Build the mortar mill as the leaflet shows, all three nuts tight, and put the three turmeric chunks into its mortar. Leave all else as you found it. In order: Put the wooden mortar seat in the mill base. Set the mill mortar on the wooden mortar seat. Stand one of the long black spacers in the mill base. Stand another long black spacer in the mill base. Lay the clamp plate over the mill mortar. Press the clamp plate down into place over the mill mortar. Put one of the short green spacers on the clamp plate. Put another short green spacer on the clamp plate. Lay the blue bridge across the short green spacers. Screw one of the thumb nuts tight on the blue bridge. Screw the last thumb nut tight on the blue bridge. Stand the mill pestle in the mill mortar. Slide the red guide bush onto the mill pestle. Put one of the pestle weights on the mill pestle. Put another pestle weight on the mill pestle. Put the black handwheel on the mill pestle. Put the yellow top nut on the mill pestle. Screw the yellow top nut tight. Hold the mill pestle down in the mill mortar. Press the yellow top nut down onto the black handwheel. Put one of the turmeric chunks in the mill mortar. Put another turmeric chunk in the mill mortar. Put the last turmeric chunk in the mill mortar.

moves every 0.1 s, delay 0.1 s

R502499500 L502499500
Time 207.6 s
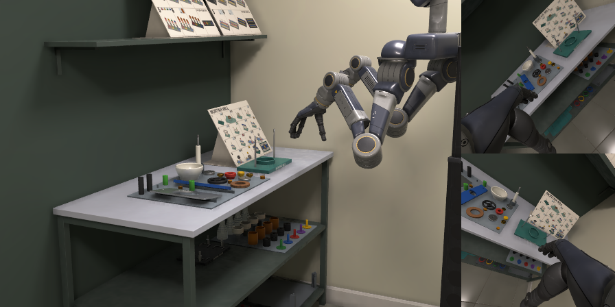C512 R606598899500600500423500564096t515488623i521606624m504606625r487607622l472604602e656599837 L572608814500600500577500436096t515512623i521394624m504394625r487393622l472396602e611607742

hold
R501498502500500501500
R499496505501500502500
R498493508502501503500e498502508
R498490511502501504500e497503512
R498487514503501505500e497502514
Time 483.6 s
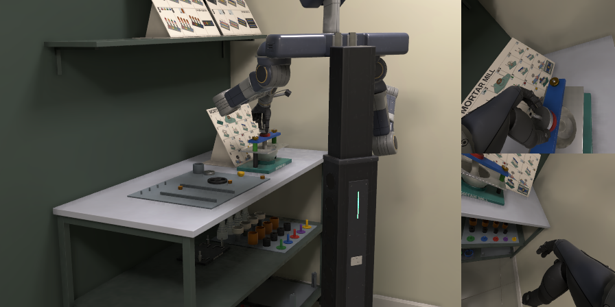C512 R652631939500600500461500592084t515497624i523596625m507596625r490540566l478539560e651623855 L536623958502600500525500403045t516485625i523426625m506426626r490457556l478459551e495582869

Lt500503500i500497500m500497500
L499497498t500504500i500496500m500496500
L498487498500499500500t500510500i500488500m500487500r500502504l500500503
L496478496500497500500t500512500i500484500m500484500l500501503
L489482491500491500500t499509500r500502507l501502506
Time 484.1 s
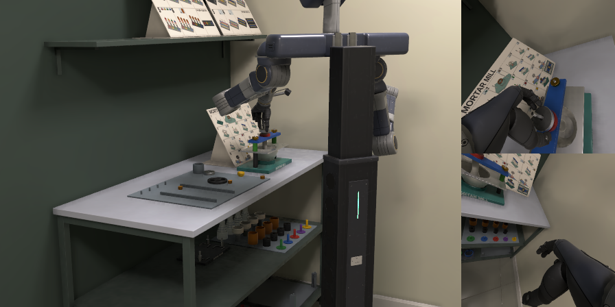C512 R652631939500600500461500592084t515497624i523596625m507596625r490540566l478539560e651623855 L536621958502600500526500403058t516491625i524419626m506419626r490457556l478459552e495581869

L481493487500485500500l500501503
L478500485500482500500l500500503e494502494
L477503484500481501500m501499500r500500502l500500502e495502494
L477504485500482501500r500500502e496504494
L478504485500482500500e497505494
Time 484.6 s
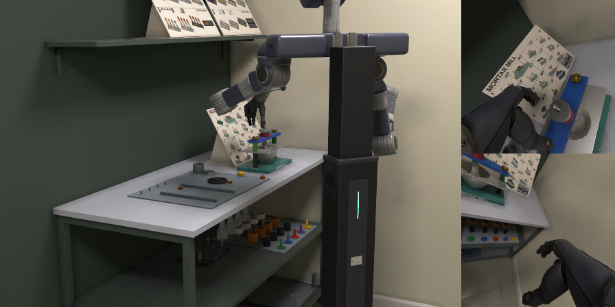C512 R652631939500600500461500592084t515497624i523596625m507596625r490540566l478539560e651623855 L526617952501600501551500414080t515501625i524406625m506406626r490459563l478460557e492581867

L478503484500482500500r500500502l501500501e498505494
L478503484499482500500e498504495
L478504485499481500500e499504496
L478504485500481500500l500501501e499504496
L478503485500482501500
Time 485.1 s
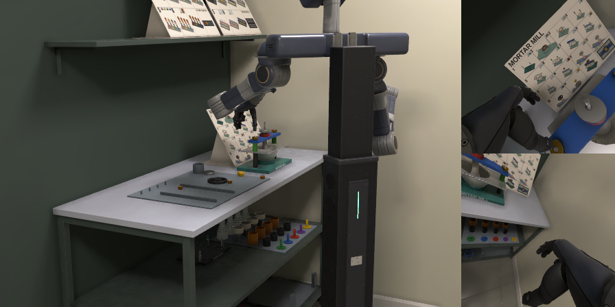C512 R652631939500600500461500592084t515497624i523596625m507596625r490540566l478539560e651623855 L514620944501600501578499437080t515501625i524406625m507406626r490459566l479460559e490584863

L478504484499482501500
L478504485500482500500
L478503485500482500500
L478503484499482500500
L478504485499482500500e498501497
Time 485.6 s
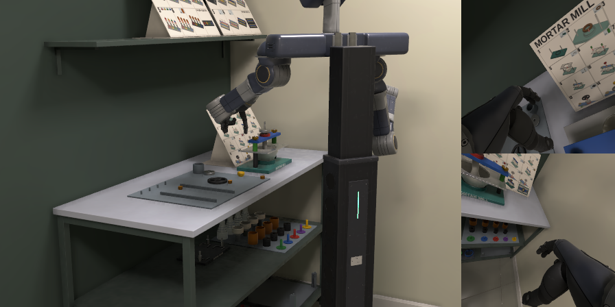C512 R652631939500600500461500592084t515497624i523596625m507596625r490540566l478539560e651623855 L502622936501600501595500468080t515501625i524406625m507406626r490460566l479461560e489587860

L478504485500481501500e498501497
L478503485500481501500e499502496
L478504485500482500500e499503496
L478505484500482500500
L478507484500482500500
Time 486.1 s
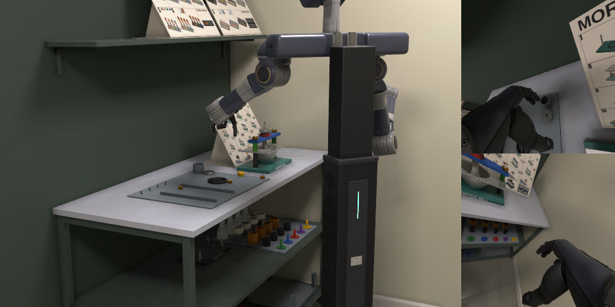C512 R652631939500600500461500592084t515497624i523596625m507596625r490540566l478539560e651623855 L489624928500600501600500504080t515501625i524406625m507406626r490460566l479461560e488589857

L479511485499482500500
L478517485499482500500
L479524485500482501500
L483535488500485501500e505509495
L487542491500489500500e506510496
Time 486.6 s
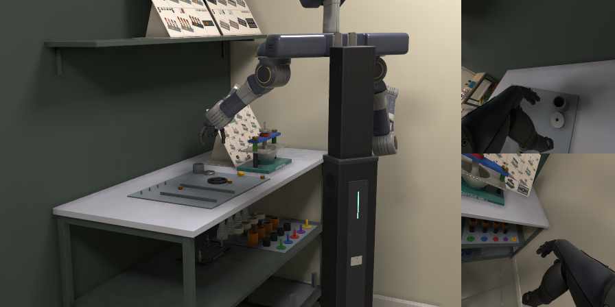C512 R652631939500600500461500592084t515497624i523596625m507596625r490540566l478539560e651623855 L477633920500600500592500538080t515501625i524406625m507406626r490460566l479461560e489593854

L492541494500494500500e508511497
L498535497e509509499
L501524499e506505500
L501515499
L500507499
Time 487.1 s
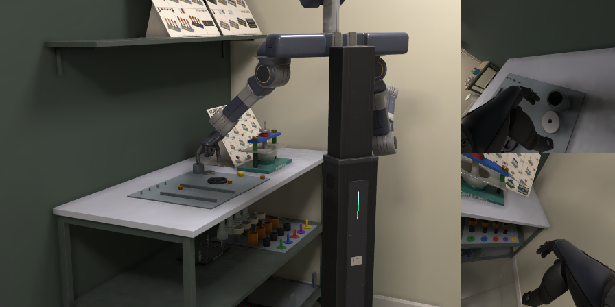C512 R652631939500600500461500592084t515497624i523596625m507596625r490540566l478539560e650623855 L473653917500600500588500548080t515501625i524406625m507406626r490460566l479461560e493598852

L500502499
hold
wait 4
L501499500
hold
hold
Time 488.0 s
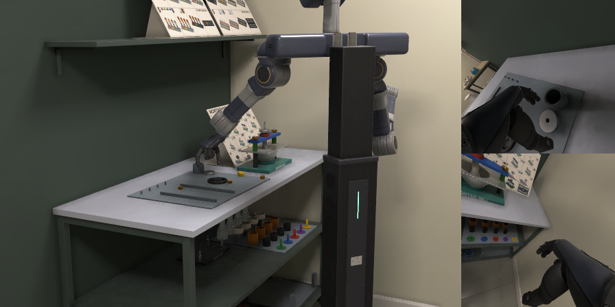C512 R652631939500600500461500592084t515497624i523596625m507596625r490540566l478539560e651623855 L474655918500600500588500547080t515501625i524406625m507406626r490460566l479461560e493599852

hold
L500505499t500496500i500505500m500504500
L500510499
L500512499500499500500t500496500i500505500m500505500
L501512499t500496500i500505500m500505500
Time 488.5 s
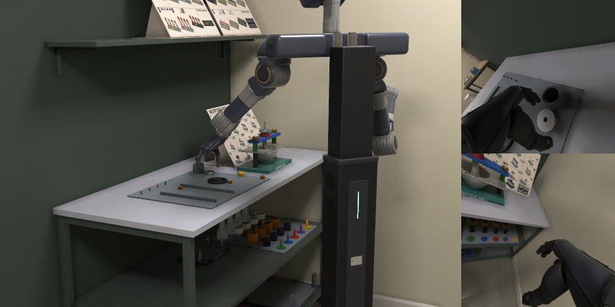C512 R652631939500600500461500592084t515497624i523596625m507596625r490540566l478539560e651623855 L473658918500600500588500548073t515497625i524411625m507409626r490460566l479461560e494599853

L501510499t500496500i500505500m500505500
L500508499t500496500i500505500m500505500
L500505500t500496500i500505500m500505500
L500503499t500496500i500505500m500505500
Lt500496500i500505500m500505500
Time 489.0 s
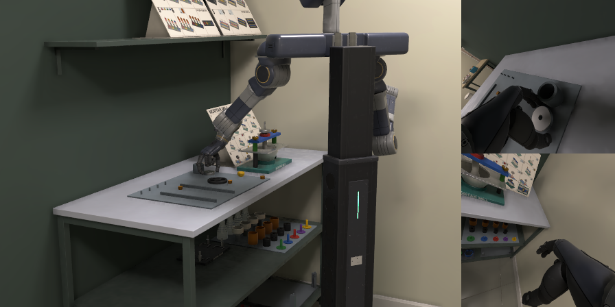C512 R652631939500600500461500592084t515497624i523596625m507596625r490540566l478539560e651623855 L474663918500600500588500548060t515492625i523418625m507417626r490460566l479461560e496600853

Lt500496500i500505500m500506500
Lt500496500i500505500m500506500
Lt500496500i500505500m500506500
Lt500496500i501500500m500500499
Lt500499500i500501500m500501499
Lt500490499i499505499m500506498r500500499l500499499
Lt501481497i499511498m499512497r500500497l501500497
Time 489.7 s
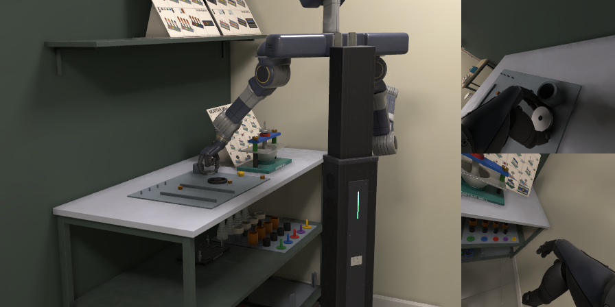C512 R652631939500600500461500592084t515497624i523596625m507596625r490540566l478539560e651623855 L474663918500600500588500548048t515486625i524424625m507423625r490460566l479461560e496600853

Lt502474494i499514497m499514496
Lr500500497l501500497
L500497499t502473494i499514497m500515496r500500497l501500497
L500486499t501474494
L501474500501501500500r499500497l500500498
L507465503501506500500r499500497l500500498
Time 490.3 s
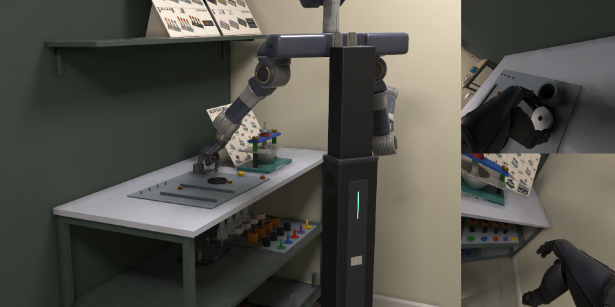C512 R652631939500600500461500592084t515497624i523596625m507596625r490540566l478539560e651623855 L474661918500600500588500548044t515485624i524426625m506425625r491460561l480461555e496600853

L514462507500512500500e491491501
L519469511500516500500r500499497l500499498e493491503
L521477512500518500500e496493504
L522481512499519500500e497494504
L522482513500519500500
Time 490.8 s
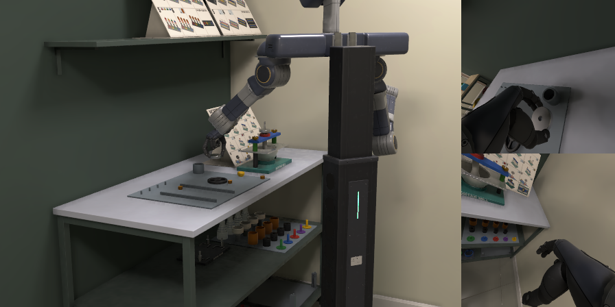C512 R652631939500600500461500592084t515497624i523596625m507596625r490540566l478539560e650623855 L481644923500600501596500526044t515485624i525426625m507425625r490459557l479460552e492596853

L521482513500518500500t502473494r500499499l500499499
L521481512500518500500
L521481512500519500500
L521482512500519500500m499514496r499498499l500499500
L521482512500518500500e497490507
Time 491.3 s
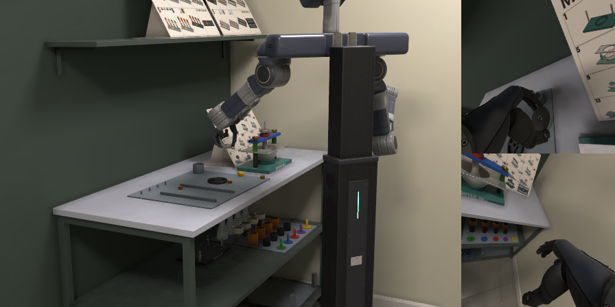C512 R652631939500600500461500592084t515497624i523596625m507596625r490540566l478539560e651623855 L493635930499600500600501490044t515485624i525426625m507425625r490458556l478459551e491593855

L522482512501518500500e497489507
L521481513501518499500e497490507
L521482512500518499500e498490508
L521481512500519500500
L521481512500519500500
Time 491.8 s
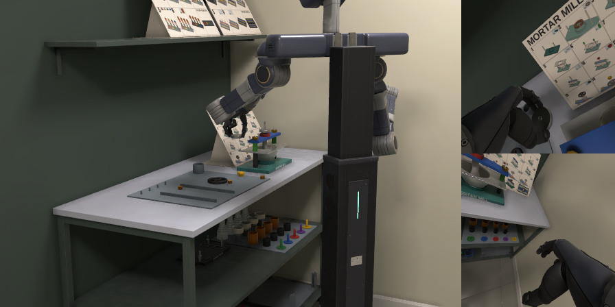C512 R652631939500600500461500592084t515497624i523596625m507596625r490540566l478539560e651623855 L505625938500600500590500456044t515485624i525426625m506425625r489457556l478458551e489588859

L521482512500518500500
L521482512501518500500
L521481512501518500500
L521481512500518500500e500487509
L521482512500519500500e500486509
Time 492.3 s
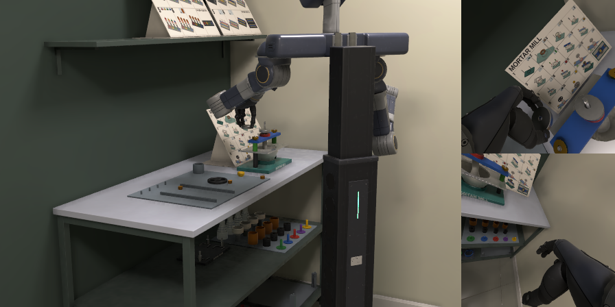C512 R652631939500600500461500592084t515497624i523596625m507596625r490540566l478539560e651623855 L517615946499600501569501427044t515485624i525426625m506425625r489457556l478458551e490583864

L521482512500519500500e502488509
L521481512500518499500e503489509
L521481512500518499500e503489509
L520482512501518500500e504489509
L520485511501517500500
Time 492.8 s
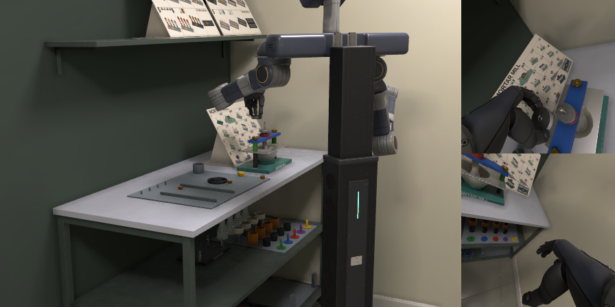C512 R652631939500600500461500592084t515497624i523596625m507596625r490540566l478539560e651623855 L529606953500600500539500408044t515485624i525426625m506425625r489457556l478458551e491576869

L516494509500515500500
L513504506500512500500
L507510503
L502511500
L500507498
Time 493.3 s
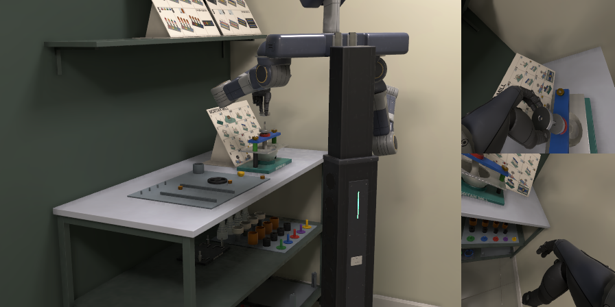C512 R652631939500600500461500592084t515497624i523596625m507596625r490540566l478539560e650623855 L537605958499600500515500401044t515485624i525426625m506425625r489457556l478458551e493574872

L499502498
hold
hold
L500506499500501500500
L499512500
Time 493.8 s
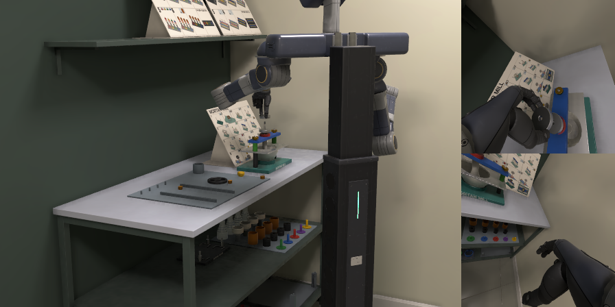C512 R652631939500600500461500592084t515497624i523596625m507596625r490540566l478539560e651623855 L537607958500600500516500401044t515485624i525426625m506425625r489457556l478458551e493576871

L499512500500501500500
L500509499
L500513498e499504497
L500517498
L499516498
